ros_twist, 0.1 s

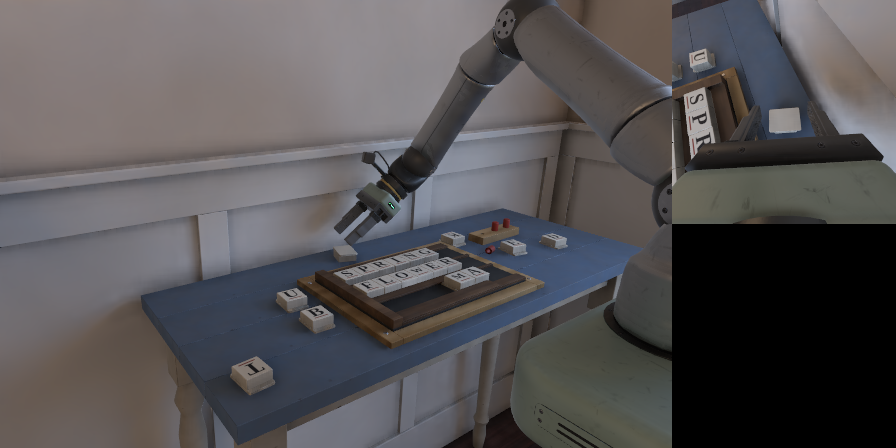R 664 40 858, 23 71 -67, 95 -31 0, 67. Base. Camera -154 639 1212, 78 -55 -31, -57 -82 1

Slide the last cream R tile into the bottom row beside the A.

twist: {linear: {x: 0.002, y: 0.000, z: -0.042}, angular: {x: 0.00, y: 0.00, z: 0.00}}
gripper: {position: 0.067}
cmd_vel: {linear: {x: 0.000, y: 0.000}, angular: {z: 0.00}}
